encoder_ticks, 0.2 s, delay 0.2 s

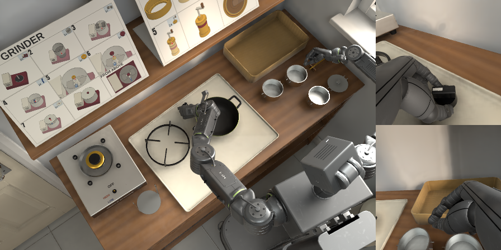R joints 71 75 -79 80 139 -44 -4, 565 -358 219, 0 77 -64, 100 0 0, 0, tips 8 39 103, 17 38 103, 5 37 58, -8 35 51, -18 34 47. L joints 71 15 -103 54 34 -67 147, 696 171 16, 48 -15 -87, -29 -96 0, 18, tips 13 -18 104, 13 -60 105, 5 -37 60, -8 -34 53, -18 -33 49. Torso joints 785. Base. Camera 3 487 1629, 35 -16 -92, -44 -90 -1
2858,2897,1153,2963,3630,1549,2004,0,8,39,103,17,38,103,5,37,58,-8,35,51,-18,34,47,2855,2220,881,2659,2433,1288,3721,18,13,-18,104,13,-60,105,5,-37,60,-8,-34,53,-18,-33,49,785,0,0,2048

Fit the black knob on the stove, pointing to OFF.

2858,2897,1153,2964,3630,1549,2004,0,10,37,104,17,37,103,5,37,58,-8,35,51,-18,34,47,2884,2235,866,2699,2455,1268,3725,3,13,-25,103,14,-53,104,5,-37,56,-8,-34,51,-17,-33,45,785,0,0,2048
